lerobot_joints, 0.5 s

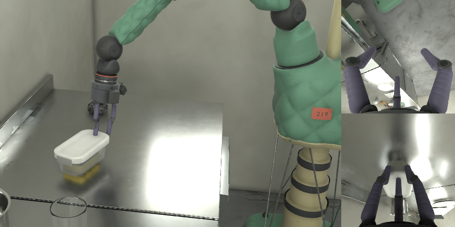R joints 56 39 13 62 -7 40 -65, 422 -731 895, 18 -8 -98, -17 98 -11, 36. L joints -31 29 10 88 -19 64 41, 493 -47 1142, 0 0 -100, 0 100 0, 102. Torso joints 285. Camera 1678 -404 1557, -90 -9 -42, -12 99 4
{"right_j1.pos": 56.3, "right_j2.pos": 39.1, "right_j3.pos": 12.9, "right_j4.pos": 61.8, "right_j5.pos": -6.6, "right_j6.pos": 40.0, "right_j7.pos": -64.6, "right_grip.pos": 35, "left_j1.pos": -31.2, "left_j2.pos": 29.2, "left_j3.pos": 10.3, "left_j4.pos": 88.0, "left_j5.pos": -19.0, "left_j6.pos": 64.4, "left_j7.pos": 41.2, "left_grip.pos": 100, "t1.pos": 284.8}

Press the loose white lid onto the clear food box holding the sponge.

{"right_j1.pos": 53.3, "right_j2.pos": 43.6, "right_j3.pos": 9.4, "right_j4.pos": 54.8, "right_j5.pos": -10.7, "right_j6.pos": 46.0, "right_j7.pos": -60.0, "right_grip.pos": 9, "left_j1.pos": -31.2, "left_j2.pos": 29.3, "left_j3.pos": 10.3, "left_j4.pos": 87.9, "left_j5.pos": -19.0, "left_j6.pos": 64.5, "left_j7.pos": 41.2, "left_grip.pos": 100, "t1.pos": 284.8}
